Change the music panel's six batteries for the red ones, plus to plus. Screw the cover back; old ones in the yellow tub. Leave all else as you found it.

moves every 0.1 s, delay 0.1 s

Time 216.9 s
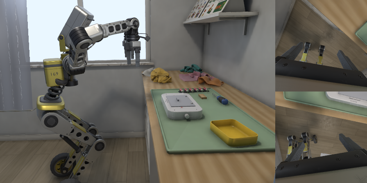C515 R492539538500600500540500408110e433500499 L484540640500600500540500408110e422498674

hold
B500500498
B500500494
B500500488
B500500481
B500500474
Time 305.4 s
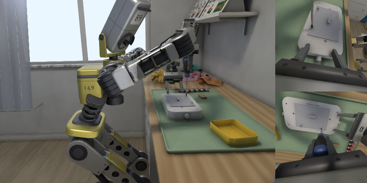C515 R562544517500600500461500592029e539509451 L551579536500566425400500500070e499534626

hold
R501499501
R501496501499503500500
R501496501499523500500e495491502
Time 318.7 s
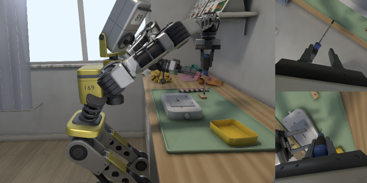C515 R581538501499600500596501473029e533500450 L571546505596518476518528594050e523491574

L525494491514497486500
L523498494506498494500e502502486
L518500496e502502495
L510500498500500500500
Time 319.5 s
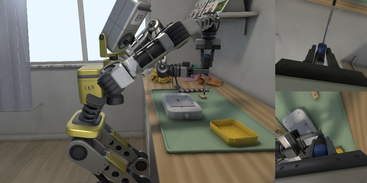C515 R581538501499600500596501473029e533500450 L583543501599500483517500599027e525490559

L500500500500500500490
L500500500500500500490
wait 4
R499500500500500500523
hold
R500500500
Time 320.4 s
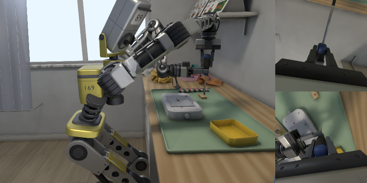C515 R581538501499600500596501473046e533500450 L583543501599500483517500599027e525490559

hold
R498500493
R493500480
R489501464e491492459 L503501504497500502500
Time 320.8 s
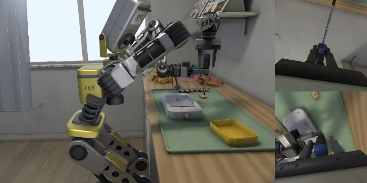C515 R581538500499600500596501473052e533500449 L583543501599500483517500599027e525490559

R485504451e486493447 L509503510492500504500
R482508445e483499441 L514505515483500509500
R481513442e480505442 L516507516471498515500
R481516442e477509445 L515508515464496520500
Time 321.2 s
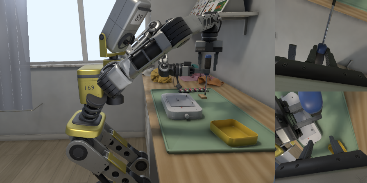C515 R575540481500600500596500473052e529497427 L587544505598504483516514598027e527492566

R481517442e475513448 L513508513462495521500
R481516441e473516451 L511508512462493520500
R481516441e470518455 L510509511462490520500
R481516442 L510509510463488521500
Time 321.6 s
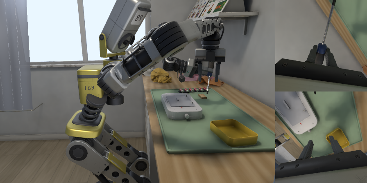C515 R568547455500600501596500473052e518503403 L592548511596523483497567574027e529502583

R481516443 L509508509464487521500
R484514451 L509508508464485520500e502516515
R488510463 L508509508465483519500
R492506477 L508509508466481520500
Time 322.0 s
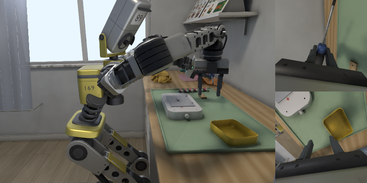C515 R560554429500600501596500473052e504515385 L597552515589543484459590515027e530513593

R497503490 L508510508467480520500
L507509507468478520500
L507510507469476519500e504512501
L507510507470475519500e504509498
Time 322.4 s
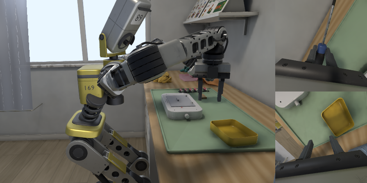C515 R559555425500600500596501473052e502516383 L600556518580558485441572464027e532519595

L507509507472473519500
L506510507473471519500
L506510505474470519500
L506510505476469518500
